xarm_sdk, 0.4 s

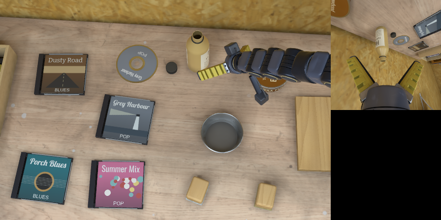R 246 481 198, 37 43 -83, -62 78 13, 88. Camera -281 489 1310, 33 10 -94, 10 -99 -7
arm.set_servo_cartesian([246.0, 481.4, 198.3, 171.3, 33.2, -146.4])
arm.set_gripper_position(849)

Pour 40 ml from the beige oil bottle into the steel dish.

arm.set_servo_cartesian([259.6, 494.1, 169.6, 173.9, 44.9, -132.5])
arm.set_gripper_position(848)
